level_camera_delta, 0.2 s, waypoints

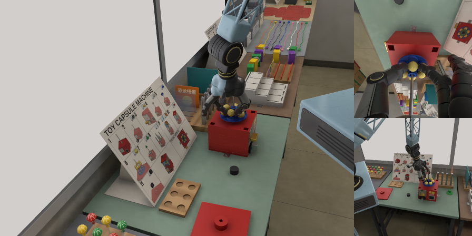R 159 608 1036, 12 95 28, -92 0 39, 23, tips 0 -24 175, 30 95 177, 0 22 179, -30 94 176. Camera 785, -3 52 85, 100 7 0

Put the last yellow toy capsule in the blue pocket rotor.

R500500500500500500509t500494500i500511494m500506499r500511495
